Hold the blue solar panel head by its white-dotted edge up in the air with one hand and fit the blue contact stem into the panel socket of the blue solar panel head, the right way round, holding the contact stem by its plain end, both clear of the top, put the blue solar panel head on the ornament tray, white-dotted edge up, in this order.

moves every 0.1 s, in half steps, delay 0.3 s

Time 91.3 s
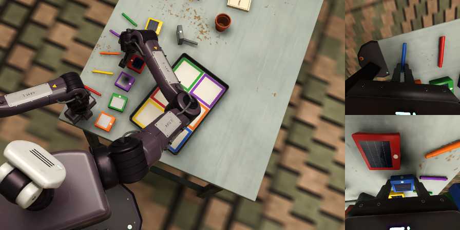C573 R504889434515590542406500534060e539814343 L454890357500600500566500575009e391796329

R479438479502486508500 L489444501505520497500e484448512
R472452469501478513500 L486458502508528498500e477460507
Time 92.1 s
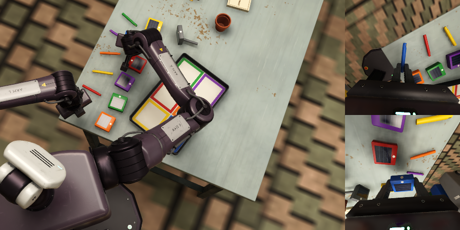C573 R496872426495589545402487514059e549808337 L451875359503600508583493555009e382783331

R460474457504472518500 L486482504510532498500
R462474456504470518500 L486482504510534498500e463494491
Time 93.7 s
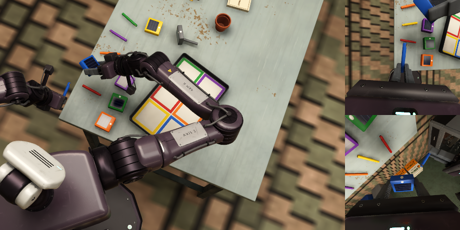C573 R462851390423562515445447435059e565786325 L439860364531593522586482453009e352771321

R485486478502488508500 L487482501510532498500
R492492488 L500480509507526497500
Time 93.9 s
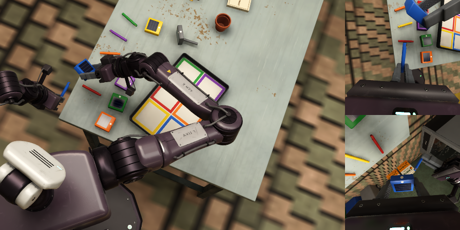C573 R459848385418557507456445429059e565788325 L437859364535591521579483441009e349769319

R498496492500498500500 L510478517505516497500
L519480517502508499500
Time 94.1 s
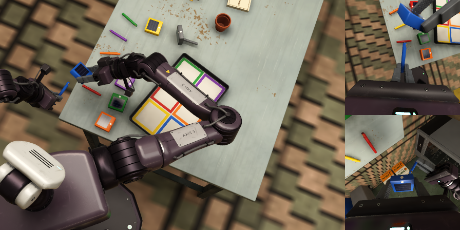C573 R456846381415553502464444425059e565789325 L435857365539590520571485431009e347768317

L518484516
L512490507
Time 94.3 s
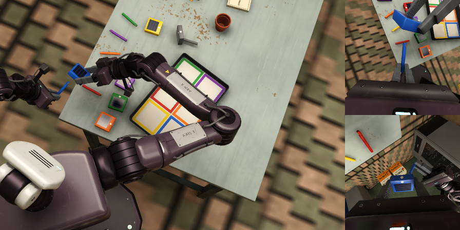C573 R455845380414551500467444424059e564789325 L435855366542589518563486424009e346767317

hold
R498498496
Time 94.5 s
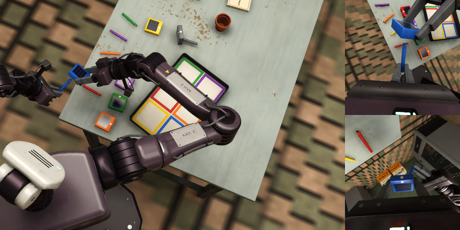C573 R455845380414552499467444424059e565789325 L437853368543589517560486421009e348766318

hold
hold
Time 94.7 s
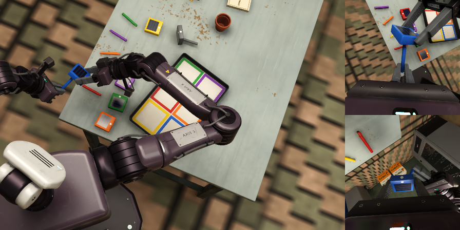C573 R455845380414551499467444424059e565789325 L439852370543589517560486421009e349766319

L500498500503500501500
L502496504
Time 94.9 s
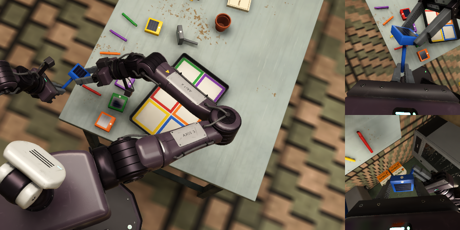C573 R455845380414552499467444424059e564789325 L439851370543589517560486421009e349766319

L504494503502502499500
L503494501
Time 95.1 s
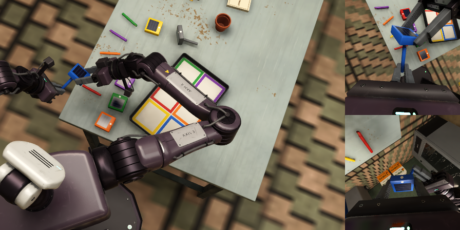C573 R455845380414552499467444424059e564789325 L439851369543589517560486421009e349766319

L503494501
L504494503
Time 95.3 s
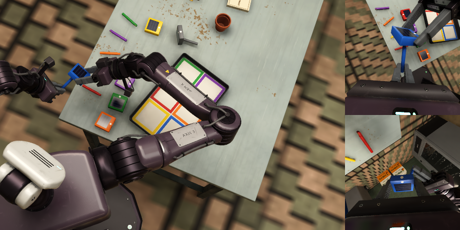C573 R455845380414552499467444424059e564789325 L439851370542589518560487421009e350765319

L506494504e512492507
L506494504
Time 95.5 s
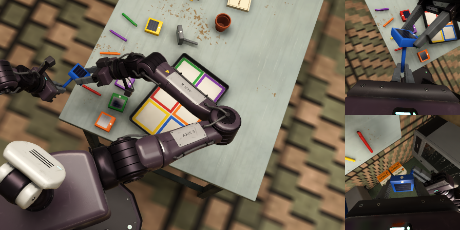C573 R455845380414552499467444424059e564789325 L440851371543588518560487421009e350765319

L505494502
hold
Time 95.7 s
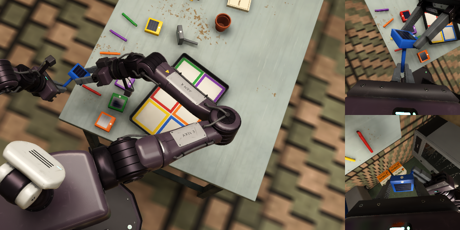C573 R455845380414552500467444424059e564789325 L440850371543589518560487421009e350765320

hold
L501498497497504493500
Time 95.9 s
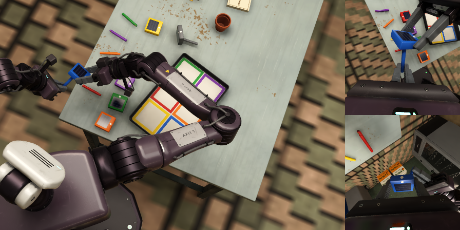C573 R455845381414551500467444424059e564789325 L441850372542589518560487421009e351764320

L501498497490508489500
L501498497487508486500
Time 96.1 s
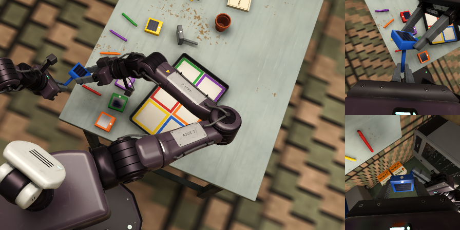C573 R455845381414551500467444424059e565789325 L441850372542589518560487421009e352764320

R497500495500498500500 L504496498490506487500
L502498499503498501500
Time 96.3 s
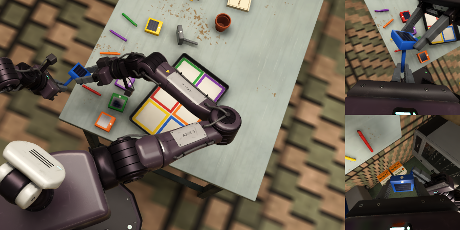C573 R455845381414551500467444424059e565789325 L441850372544588516559485420009e351764320

L502496499515492513500
L501496497521488517500
